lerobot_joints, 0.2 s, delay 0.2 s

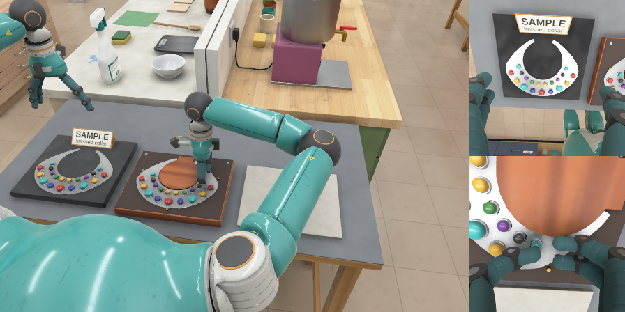R joints 112 53 -68 107 95 -94 71, 474 -76 46, 0 0 -100, 99 13 0, 12, tips 0 -15 129, 12 14 131, -12 14 130. L joints 142 84 -88 92 -66 105 -50, 500 304 231, 0 0 -100, 0 -100 0, 126, tips 0 75 145, 12 -74 147, -12 -74 147. Torso joints 372. Base. Camera -207 -265 757, 73 11 -67, 15 -99 0
{"right_j1.pos": 111.6, "right_j2.pos": 53.2, "right_j3.pos": -67.9, "right_j4.pos": 106.6, "right_j5.pos": 95.0, "right_j6.pos": -94.4, "right_j7.pos": 71.4, "right_grip.pos": 10, "right_thumb_x.pos": 0.0, "right_thumb_y.pos": -15.2, "right_thumb_z.pos": 129.5, "right_index_x.pos": 11.5, "right_index_y.pos": 14.3, "right_index_z.pos": 130.8, "right_middle_x.pos": -11.5, "right_middle_y.pos": 13.9, "right_middle_z.pos": 130.1, "left_j1.pos": 141.8, "left_j2.pos": 83.8, "left_j3.pos": -88.1, "left_j4.pos": 91.9, "left_j5.pos": -65.5, "left_j6.pos": 105.1, "left_j7.pos": -49.7, "left_grip.pos": 100, "left_thumb_x.pos": 0.0, "left_thumb_y.pos": 75.1, "left_thumb_z.pos": 145.4, "left_index_x.pos": 11.5, "left_index_y.pos": -74.0, "left_index_z.pos": 146.6, "left_middle_x.pos": -11.5, "left_middle_y.pos": -74.0, "left_middle_z.pos": 146.6, "t1.pos": 372.2, "forward.pos": 0.0, "left.pos": 0.0, "turn_left.pos": 0.0}

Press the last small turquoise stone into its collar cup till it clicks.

{"right_j1.pos": 110.0, "right_j2.pos": 52.7, "right_j3.pos": -68.7, "right_j4.pos": 106.6, "right_j5.pos": 93.1, "right_j6.pos": -93.1, "right_j7.pos": 71.3, "right_grip.pos": 10, "right_thumb_x.pos": 0.0, "right_thumb_y.pos": -15.8, "right_thumb_z.pos": 129.4, "right_index_x.pos": 11.5, "right_index_y.pos": 13.8, "right_index_z.pos": 130.6, "right_middle_x.pos": -11.5, "right_middle_y.pos": 14.0, "right_middle_z.pos": 130.0, "left_j1.pos": 141.6, "left_j2.pos": 83.6, "left_j3.pos": -88.2, "left_j4.pos": 91.5, "left_j5.pos": -65.6, "left_j6.pos": 105.0, "left_j7.pos": -50.0, "left_grip.pos": 100, "left_thumb_x.pos": 0.0, "left_thumb_y.pos": 75.1, "left_thumb_z.pos": 145.4, "left_index_x.pos": 11.5, "left_index_y.pos": -74.0, "left_index_z.pos": 146.6, "left_middle_x.pos": -11.5, "left_middle_y.pos": -74.0, "left_middle_z.pos": 146.6, "t1.pos": 372.0, "forward.pos": -0.2, "left.pos": -0.1, "turn_left.pos": 0.0}
